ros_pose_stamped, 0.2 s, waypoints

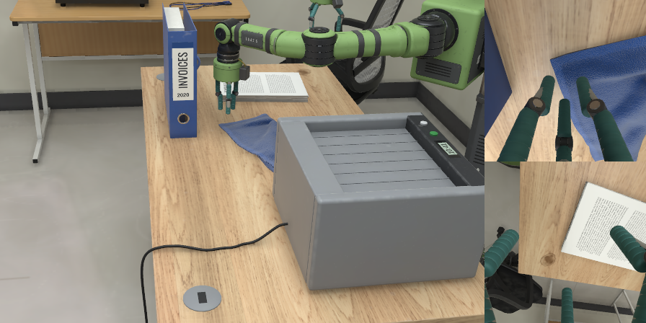R 474 54 225, 0 0 -100, 0 100 0, 102. L 543 456 70, -1 -1 -100, -27 -96 1, 29. Camera -484 1851 839, 50 -72 -48, -81 -58 4
right_pose: {position: {x: 0.4741, y: 0.0536, z: 0.2253}, orientation: {x: 0.000, y: 1.000, z: 0.000, w: 0.000}}
right_gripper: {position: 0.1020}
left_pose: {position: {x: 0.5432, y: 0.4557, z: 0.0697}, orientation: {x: 0.990, y: -0.139, z: -0.002, w: 0.003}}
left_gripper: {position: 0.0294}

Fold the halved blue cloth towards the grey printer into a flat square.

right_pose: {position: {x: 0.4739, y: 0.0536, z: 0.2253}, orientation: {x: 0.000, y: 1.000, z: 0.000, w: 0.000}}
left_pose: {position: {x: 0.5433, y: 0.4553, z: 0.0697}, orientation: {x: 0.990, y: -0.140, z: 0.000, w: 0.002}}
left_gripper: {position: 0.0286}
